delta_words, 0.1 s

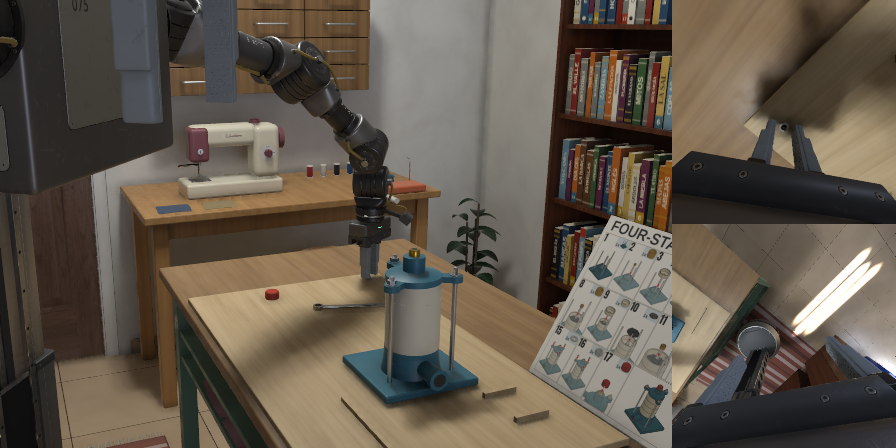R -94 42 478, 0 100 0, -22 0 -98, 110. L 79 546 1627, 0 100 -1, -55 -1 -83, 24. Base. Camera 579, 0 26 97, 100 0 0

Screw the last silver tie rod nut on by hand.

R right 0 L down 7 tipaway 0 B500500500
